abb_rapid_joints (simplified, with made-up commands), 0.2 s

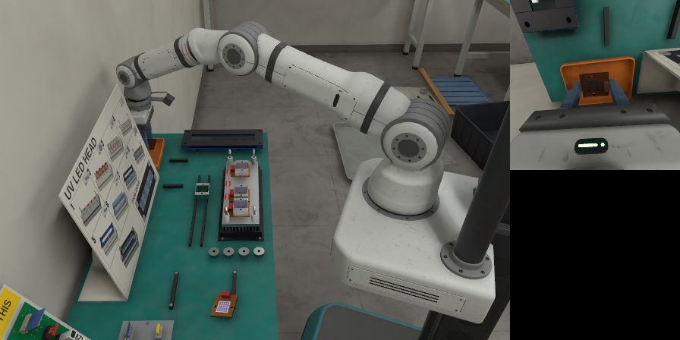R joints 8 70 47 0 63 -29, 789 -99 855, -1 0 -100, -36 93 0, 51. Torso joints 541. Base. Camera 86 811 1600, 29 -74 -61, -93 -36 -1
MoveAbsJ [7.7,70.0,46.9,-0.3,63.4,-28.9], v10, fine, tool0;
g_MoveTo 51.4;
Set_torso [540.8];
Set_base [0.0,0.0,0.0];

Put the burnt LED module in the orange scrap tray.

MoveAbsJ [7.7,70.7,45.2,-0.3,64.3,-30.2], v40, fine, tool0;
g_MoveTo 46.6;
